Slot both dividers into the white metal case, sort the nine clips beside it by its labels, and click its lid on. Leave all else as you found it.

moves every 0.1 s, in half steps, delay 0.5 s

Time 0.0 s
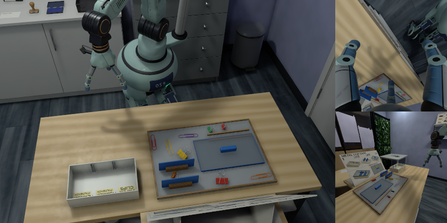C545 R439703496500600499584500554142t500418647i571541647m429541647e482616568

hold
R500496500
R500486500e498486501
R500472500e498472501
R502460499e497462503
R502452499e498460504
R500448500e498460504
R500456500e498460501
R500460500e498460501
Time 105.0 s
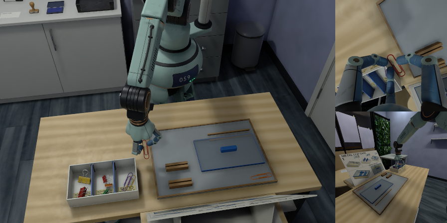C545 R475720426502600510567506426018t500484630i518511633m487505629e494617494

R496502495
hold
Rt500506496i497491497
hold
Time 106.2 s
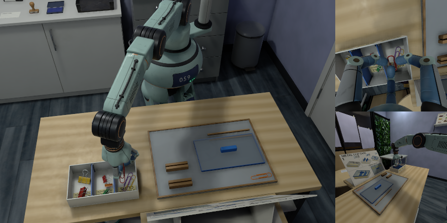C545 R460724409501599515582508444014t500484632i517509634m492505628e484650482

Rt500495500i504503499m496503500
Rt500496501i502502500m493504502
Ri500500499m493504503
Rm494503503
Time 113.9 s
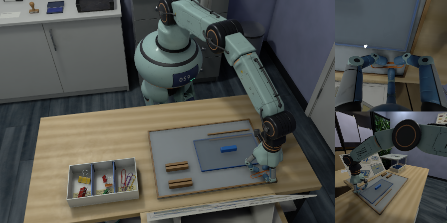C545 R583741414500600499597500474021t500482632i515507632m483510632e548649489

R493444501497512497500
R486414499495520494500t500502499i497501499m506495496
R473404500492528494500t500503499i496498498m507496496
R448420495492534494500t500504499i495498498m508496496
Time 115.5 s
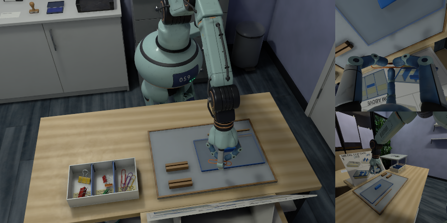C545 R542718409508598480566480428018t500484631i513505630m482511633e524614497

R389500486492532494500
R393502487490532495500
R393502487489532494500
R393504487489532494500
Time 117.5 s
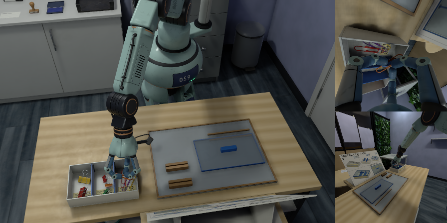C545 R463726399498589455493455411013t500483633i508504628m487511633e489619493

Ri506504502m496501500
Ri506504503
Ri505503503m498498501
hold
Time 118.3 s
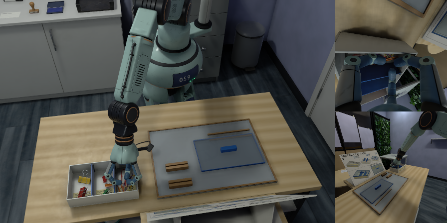C545 R463733398497589455492454411023t500478633i514508630m483513632e488623491

R502480499506500500500
R500460497516500500500
R500460497526500499500
R499474496533500498500
R499480496536500498500
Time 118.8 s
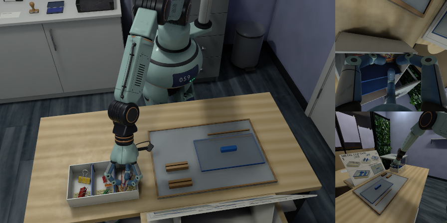C545 R463733398497589455493454411026t500479633i518510633m482511633e488623491

R498480494537500500500
R498480494536500498500
R499482496533500498500
R500490500523500499500
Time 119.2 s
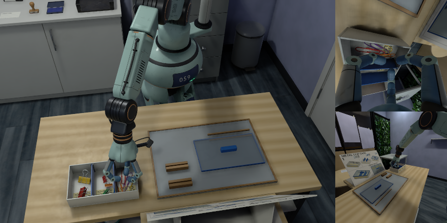C545 R464726398498594467492467406026t500479633i518510633m482511633e488623491

R501498502
hold
hold
hold
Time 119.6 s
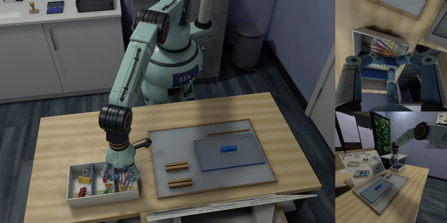C545 R463721398500600493492493401026t500479633i518510633m482511633e487637485

hold
hold
R500500497
hold
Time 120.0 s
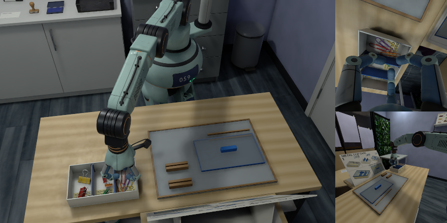C545 R464721398500600500492500400026t500479633i518510633m482511633e486648482

hold
hold
hold
Rt500495504i504503504m496502504
Rt500479512i518511513m482510513
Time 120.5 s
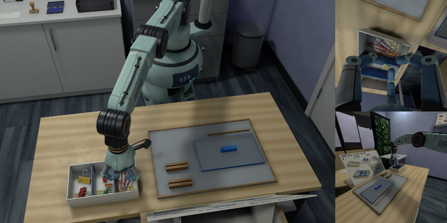C545 R464721398500600500492500400026t500479633i518510633m482511633e486649482

Rt500460516i538522516m462521516
Rt500449510i546527510m454526510
Ri533519502m467519502
Rt500477498i520511497m480511497
hold
Rt500496498
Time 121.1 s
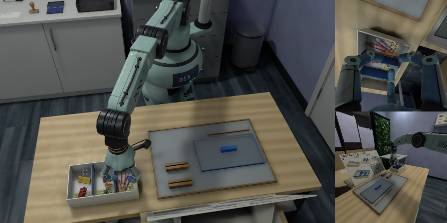C545 R464721398500600500492500400049t500467641i528516642m472516642e486649481

Ri501501499m499501499
B498497500
Rt500499500 B493490500
B488483500
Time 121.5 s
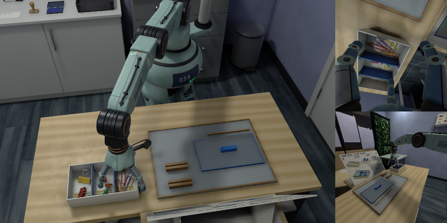C545 R464721398500600500492500400142t500421648i569539648m431539648e486649481

R493502501 B484476500
B480471500
B478468501
B478468501
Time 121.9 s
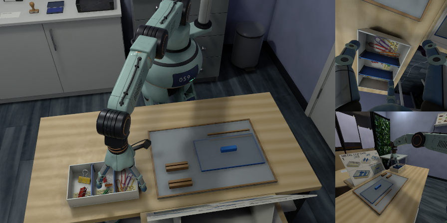C545 R463721398500600500492500400142t500419646i571541647m429541647e486649481

B480470500
B483475500
B487481500
B491488500
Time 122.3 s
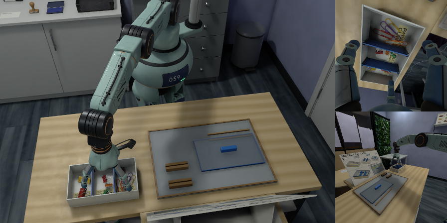C545 R449721398500600500492500400142t500418647i571541646m429541647e474649482

hold
hold
hold
hold
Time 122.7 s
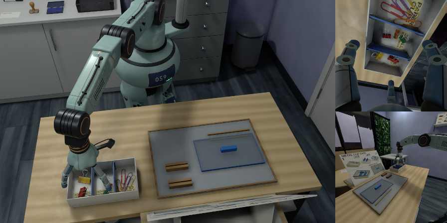C545 R434721399500600500492500400142t500418647i571541646m429541647e458649482

hold
hold
hold
R507500502t500501500i499499500m501499500
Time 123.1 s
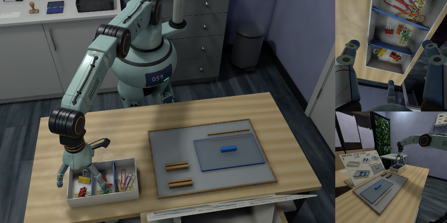C545 R432721399500600500492500400142t500418647i571541646m429541647e454649482

R536500511500498500500t500512500i489494500m510494500
R572500522500496500500t500512500m510494500
R596498530500494500500t500511500i490494500m510495500
R606498532500494500500t500507500i490494500m509495500
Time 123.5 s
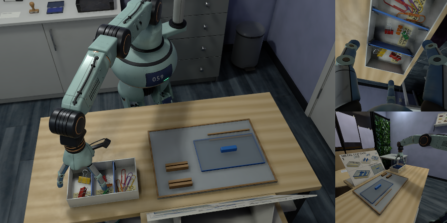C545 R432721399500600500492500400142t500418647i571541646m429541647e455649482

R606498532500494500500t500506500i490494500m510495500
R607498534t500505500i490494500m509494500
R607498531502494499500t500506500i490494500m509495500
R607500531502494499500t500507500i490494500m510494500
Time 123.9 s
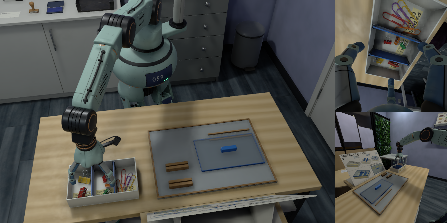C545 R443721402500600500494500400125t500429647i561535647m439535647e459640484

R604500531500494500500t500508500i490494500m510494500
R604498531500494500500t500509500i490494500m510494500
R607500531502494499500t500509500i490494500m510494500
R606500532502494499500t500509500i489494500m511494500
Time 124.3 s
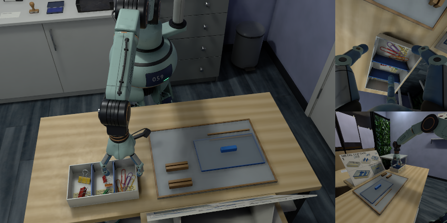C545 R466721409500600499498499400104t500436647i550529647m449529647e472625488

R604500531500494500500t500508500i489494500m511494500
R604498531500494500500t500511500i495497500m510494500
R606500532502494499500t500512500i495497500m505497500
R606500530502494499500t500513500i497498500m504498500
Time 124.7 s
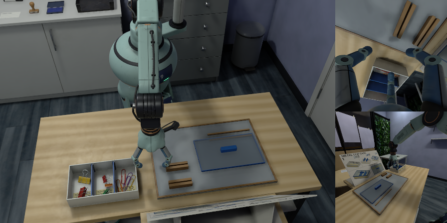C545 R489721415500600500503500400080t500446647i538522647m460523647e484619493

R607504531t500503499m503499499
R606506532500494500500t500504499i493496498m507496498
R604508531499494498500t500505500i499500500m501499500
R603512529500494497500t500505499i497498499m503498499
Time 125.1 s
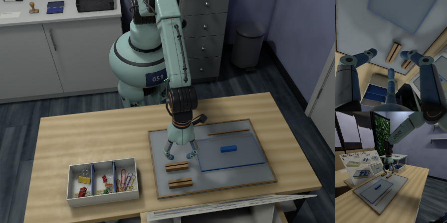C545 R513721422499600500507500400055t500458647i528516647m472516647e495616496

R596514528502494499500t500507498i494497498m506497498
R583512525t500502500i502501500m498501500
R550508515500498500500i503502501
R515502505
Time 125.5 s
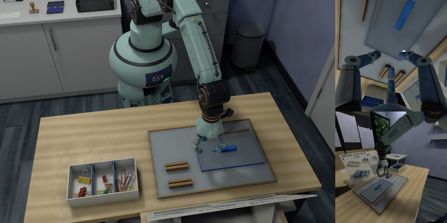C545 R536721429499600500512500401042t500466646i523513646m477513646e506617500

R500500500
hold
R500504500
R499524498499500498500
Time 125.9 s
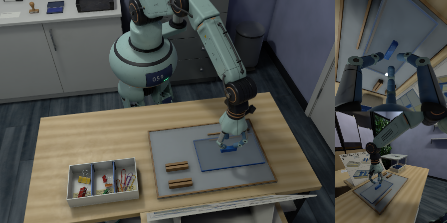C545 R556724435499600500515500401035t500472646i521512645m479512645e517621502

R497544497499498498500
R499548496
R500540497
R500524500
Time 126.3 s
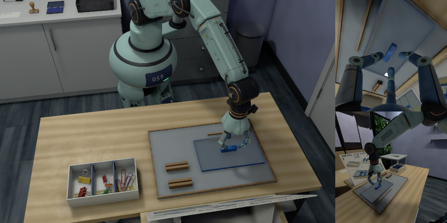C545 R556724435499600500515500401040t500472646i524514647m476514646e518622502

R500508500
hold
Rt500505500i496497500m504498500
Rt500511500i490494500m509495500
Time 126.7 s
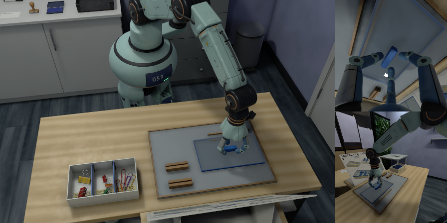C545 R556733434500600500516500401040t500472646i524514647m476514646e518626500

Rt500512500m509495500
Rt500503500i497498500m502499500
Rt500511494i486492492m513493493
Rt500521487i475485481m525485482
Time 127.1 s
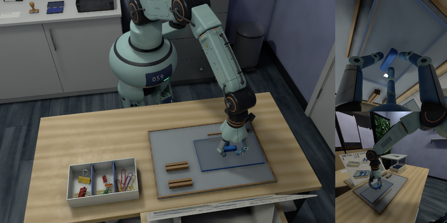C545 R556734434500600500516500401040t500472646i524514646m476514646e519627499

Rt500529481i467481472m533481472
R499502498i476482479m524483479
Rt500530482i480481482m520481482
Ri481480483
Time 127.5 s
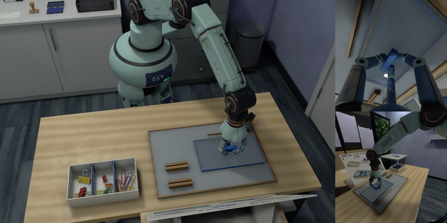C545 R556734435500600500516500401024t500480647i517510646m483510646e519627499

Rt500529482m519480482
R499496498
R496472498t500530481i482479482
R492442497
R474416491t500529481i483478481m523483478
R450414485i478482478
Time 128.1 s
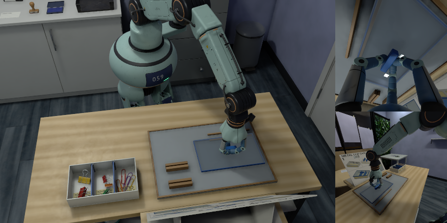C545 R556735434500600500516500401009t500482645i505508641m494508641e519627499

R425440478498500501500
R406474471
R396494466
R392498465
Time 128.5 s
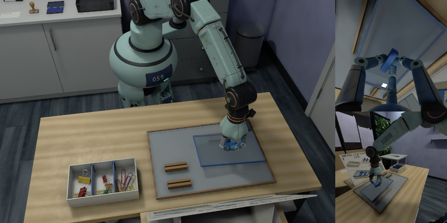C545 R555727434500600499516499401008t500482645i505508641m494508641e518624501

R392500467498500501500
R392500467
R393498466498502501500
R393500466
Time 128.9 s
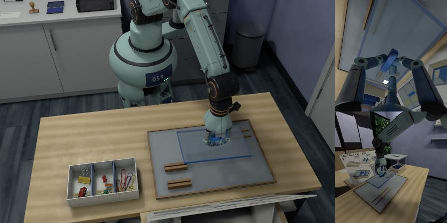C545 R537716429500600498516499401009t500482645i505508641m495508641e509615502

R394500468498500501500
R394500468
R392498467498500501500
R392500467
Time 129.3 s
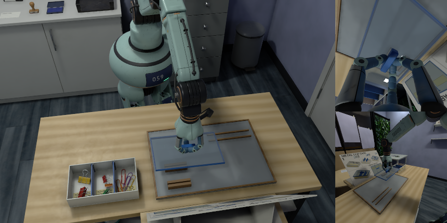C545 R513716421500600498516498401009t500482645i505508641m495508641e498614499

R393500466498500501500
R395500465
R393504466497500503500
R394508468
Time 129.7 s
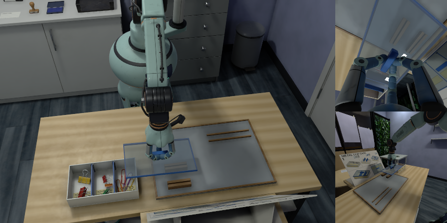C545 R490716414499600497515497401009t500482645i505508641m495508641e487616495

R400510468498502501500
R415512473
R451508484
R485502495
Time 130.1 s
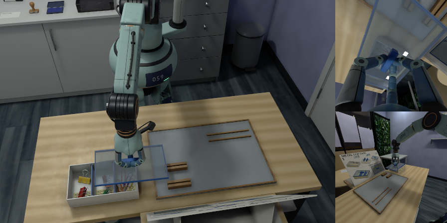C545 R466716407499600496515497401009t500482645i505508641m495508641e475621491

hold
R501500502498500501500
R500500500
hold
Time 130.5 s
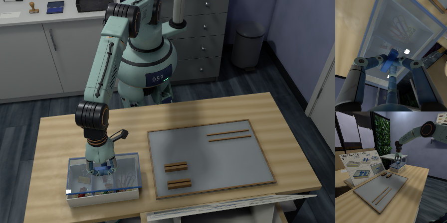C545 R446719401499600496514496401009t500482645i505508641m495508641e464632486

hold
hold
hold
R501498502
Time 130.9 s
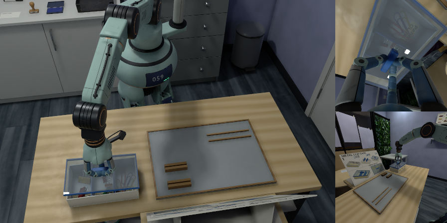C545 R446719400498600495515495401009t500482645i505508641m495508641e463633486

hold
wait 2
R499508498503500495500
R497518497506500492500
R497518497505500493500
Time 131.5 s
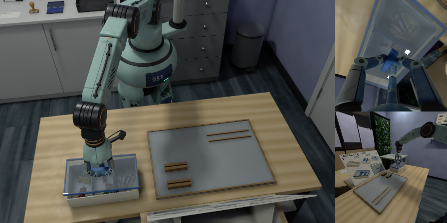C545 R446719401498600495515495401009t500482645i505508641m495508641e463633486

R499512498
R499504498
R499500496
R499500496
R497502497
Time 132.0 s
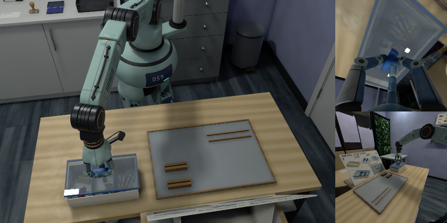C545 R446721400501600497514497401009t500482645i505508641m495508641e462636485

R497502497
R497502497502500499500
R497504497504500499500
R499504496506500498500t500529482
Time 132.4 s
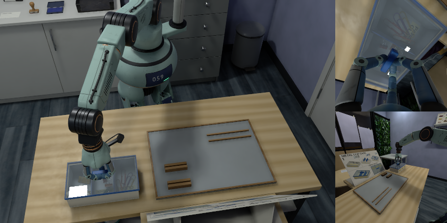C545 R445722400502600498515497401009t500482645i505508641m495508641e461639484

R500504497
R500504500502500499500
R500502500502500499500
hold
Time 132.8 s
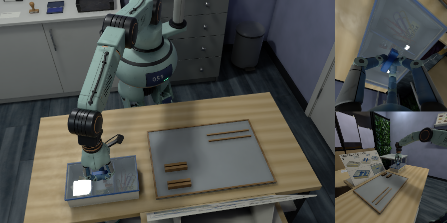C545 R445723400503600499514498401008t500482645i505508641m495508641e461641483

hold
R499504498
R502512499
R502516499
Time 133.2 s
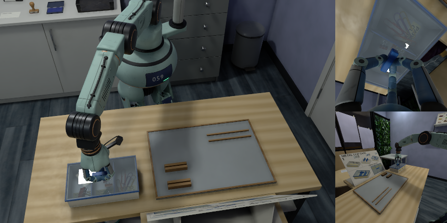C545 R445724400504600502514501401008t500482645i505508641m495508641e460646482

R500520500
R500526500m522482479
R500530497
R500530497
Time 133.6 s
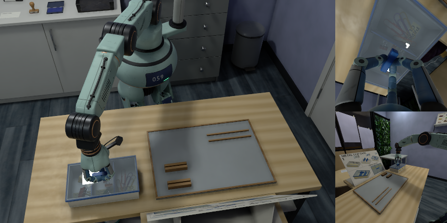C545 R445724400505600502514502401008t500482645i505508641m495508641e460647482

hold
hold
R500516497
R500506497
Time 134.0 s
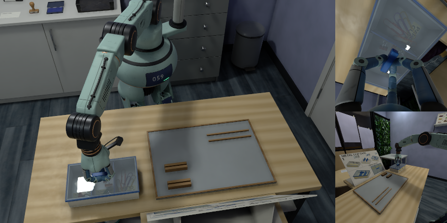C545 R445725400504600502514501401008t500482645i505508641m495508641e460647482

R500498497
R500492497500500500500
hold
hold
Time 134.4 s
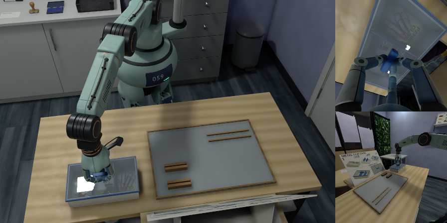C545 R445725400504600502514502401008t500482645i505508641m495508641e460648482

R500496497t500523488i482486485m518486485
R500500497t500508497i493495496m507495496
Rt500499500i501501500m499501500
Rt500497499i503502500m498502500
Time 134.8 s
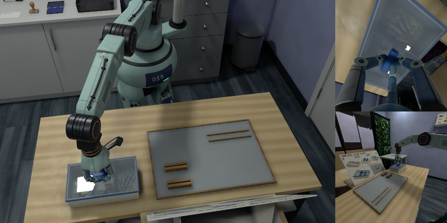C545 R445725400504600503514502401008t500482645i505508641m495508641e460647482

Rt500496499i504503500m496503500
R500496500t500488500i515507503m486506503
R498472501t500487501i516506504m484506504
R498446504t500493501i515505504m485505504
R498428513i509502502m490503502
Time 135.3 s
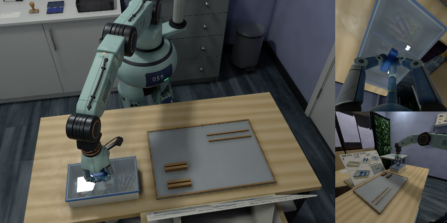C545 R445725400504600503514502401010t500480646i506508642m494508642e460647482

R497424524498500501500t500497500i510504501m490504501
R493426541498500504500t500492501i511506501m489506501
R492436555498500504500t500492500
R493446556498500504500i506503500m494503500
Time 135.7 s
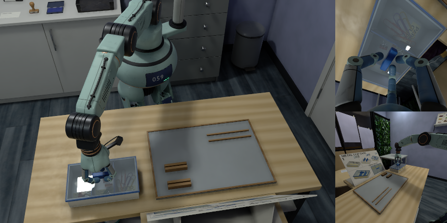C545 R445722399504600503514502401033t500469646i517513644m483513644e460646482

R494458551498500504500m497501500
R497476530
hold
R499500498
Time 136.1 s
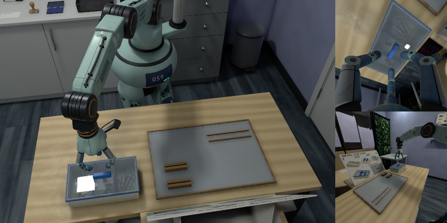C545 R444707404503600501514501401054t500464646i530518646m470518646e461630488

hold
hold
hold
hold
